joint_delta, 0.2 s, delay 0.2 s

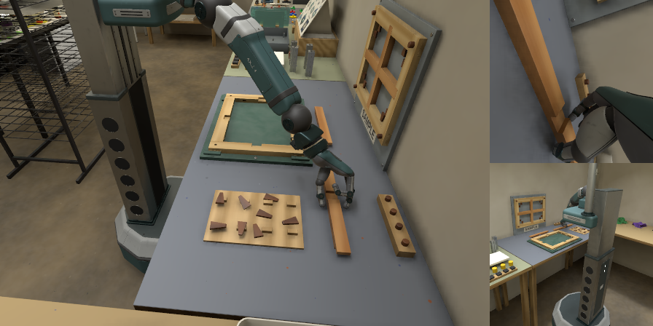R joints 37 102 31 -2 -49, 662 -469 817, 0 -57 -82, 100 0 0, 28, tips 15 17 125, 15 76 125, 7 44 74. Torso joints 836. Base. Camera 477 -1028 1366, -7 79 -62, 100 10 1

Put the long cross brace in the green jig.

R500499502498500492t500506500i500495500m500500499 B500500500
